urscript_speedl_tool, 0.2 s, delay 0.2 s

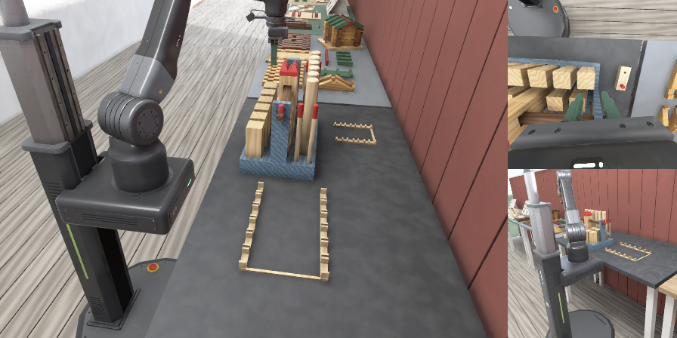R 77 397 1304, 0 100 0, 3 0 100, 34. Base. Camera 1454, 1 56 83, 100 -1 0

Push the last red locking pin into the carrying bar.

speedl(in_tool([-0.049, 0.180, 0.111, -0.02, -0.02, 0.68]), a=5)
rq_move(175)
set_base([0.000, 0.000, 0.00])
